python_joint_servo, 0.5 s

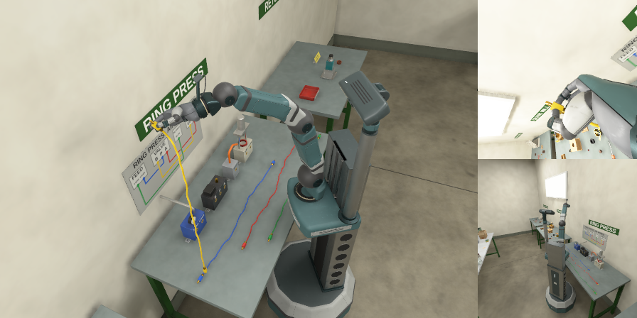R joints -16 7 52 43 119, 623 189 856, 66 74 13, 69 -53 -49, 3, tips 17 33 107, 19 58 108, 6 45 63. Torso joints 661. Base. Camera 477 1004 1473, -8 -71 -70, -98 17 -7
arm.servo_j([-0.286, 0.113, 0.907, 0.745, 2.069])
arm.gripper.move(0.003)
arm.move_thumb(0.017, 0.033, 0.107)
arm.move_index(0.019, 0.058, 0.108)
arm.move_middle(0.006, 0.045, 0.063)
torso.move(0.661)
base.move(0.000, 0.000, 0.000)

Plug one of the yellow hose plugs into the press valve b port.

arm.servo_j([-0.126, -0.029, 0.966, 0.984, 2.065])
arm.gripper.move(0.000)
arm.move_thumb(0.019, 0.054, 0.092)
arm.move_index(0.024, 0.032, 0.087)
